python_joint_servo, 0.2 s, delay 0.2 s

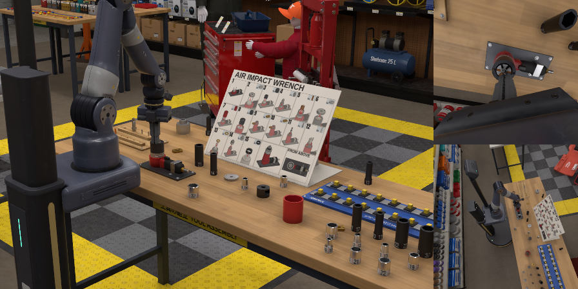R joints -9 24 121 0 35 -21, 344 44 110, 0 0 -100, 49 -87 0, 2. Torso joints 575. Base. Camera -1069 -1582 833, 69 65 -33, 69 -73 0
arm.servo_j([-0.150, 0.411, 2.117, 0.003, 0.613, -0.362])
arm.gripper.move(0.002)
torso.move(0.575)
base.move(0.000, 0.000, 0.000)

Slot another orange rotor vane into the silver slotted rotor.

arm.servo_j([-0.150, 0.409, 2.119, 0.002, 0.614, -0.361])
arm.gripper.move(0.009)
